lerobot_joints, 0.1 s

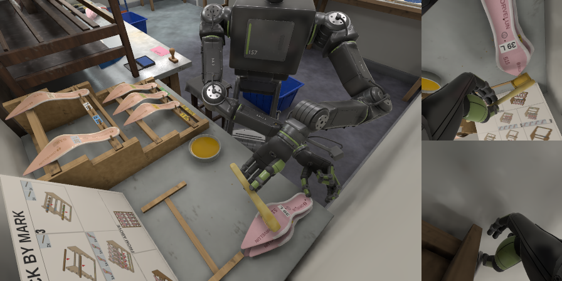R joints 59 -8 -94 67 -35 -44 16, 572 221 821, 99 -3 -10, 3 100 2, 40, tips 15 19 124, 24 74 125, 6 74 125, -10 40 66, -21 39 60. L joints 66 25 -60 87 -125 56 32, 659 20 939, 86 -50 -3, 15 19 97, 4, tips 14 -38 124, 21 -55 122, 4 -59 125, -12 -55 120, -28 -65 110. Torso joints 329. Base. Camera 924 -16 1387, -65 -16 -75, -23 97 -1
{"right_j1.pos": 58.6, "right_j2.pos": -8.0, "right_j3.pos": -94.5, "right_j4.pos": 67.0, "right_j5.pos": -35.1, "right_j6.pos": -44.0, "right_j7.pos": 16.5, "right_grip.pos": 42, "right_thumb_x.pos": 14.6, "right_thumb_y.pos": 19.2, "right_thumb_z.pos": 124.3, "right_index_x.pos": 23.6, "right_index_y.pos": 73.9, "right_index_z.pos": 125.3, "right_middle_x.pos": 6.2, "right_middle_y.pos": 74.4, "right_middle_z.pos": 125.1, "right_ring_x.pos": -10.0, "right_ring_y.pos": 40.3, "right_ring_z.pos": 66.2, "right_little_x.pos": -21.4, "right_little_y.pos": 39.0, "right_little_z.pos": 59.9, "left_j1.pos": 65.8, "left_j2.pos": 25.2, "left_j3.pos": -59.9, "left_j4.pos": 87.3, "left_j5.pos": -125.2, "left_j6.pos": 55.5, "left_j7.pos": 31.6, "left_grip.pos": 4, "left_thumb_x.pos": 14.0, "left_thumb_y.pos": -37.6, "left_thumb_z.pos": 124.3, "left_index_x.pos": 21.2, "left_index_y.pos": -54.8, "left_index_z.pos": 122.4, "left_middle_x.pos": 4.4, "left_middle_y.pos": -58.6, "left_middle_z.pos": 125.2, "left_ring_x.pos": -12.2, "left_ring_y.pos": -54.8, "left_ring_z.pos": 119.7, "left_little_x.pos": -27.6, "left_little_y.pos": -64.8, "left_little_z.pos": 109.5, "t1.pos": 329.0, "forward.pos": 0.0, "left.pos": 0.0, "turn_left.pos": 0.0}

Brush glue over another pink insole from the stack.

{"right_j1.pos": 58.3, "right_j2.pos": -7.9, "right_j3.pos": -94.5, "right_j4.pos": 66.6, "right_j5.pos": -35.5, "right_j6.pos": -43.7, "right_j7.pos": 17.2, "right_grip.pos": 42, "right_thumb_x.pos": 23.8, "right_thumb_y.pos": 19.2, "right_thumb_z.pos": 124.6, "right_index_x.pos": 22.9, "right_index_y.pos": 74.3, "right_index_z.pos": 125.5, "right_middle_x.pos": 6.2, "right_middle_y.pos": 74.4, "right_middle_z.pos": 124.4, "right_ring_x.pos": -9.4, "right_ring_y.pos": 39.9, "right_ring_z.pos": 66.2, "right_little_x.pos": -20.6, "right_little_y.pos": 39.0, "right_little_z.pos": 60.0, "left_j1.pos": 65.8, "left_j2.pos": 25.2, "left_j3.pos": -59.9, "left_j4.pos": 87.2, "left_j5.pos": -125.2, "left_j6.pos": 55.5, "left_j7.pos": 31.6, "left_grip.pos": 0, "left_thumb_x.pos": 15.7, "left_thumb_y.pos": -51.7, "left_thumb_z.pos": 119.4, "left_index_x.pos": 20.6, "left_index_y.pos": -47.4, "left_index_z.pos": 119.3, "left_middle_x.pos": 4.4, "left_middle_y.pos": -58.5, "left_middle_z.pos": 125.1, "left_ring_x.pos": -11.4, "left_ring_y.pos": -52.5, "left_ring_z.pos": 119.0, "left_little_x.pos": -27.7, "left_little_y.pos": -64.8, "left_little_z.pos": 109.5, "t1.pos": 328.9, "forward.pos": 0.0, "left.pos": 0.0, "turn_left.pos": 0.0}
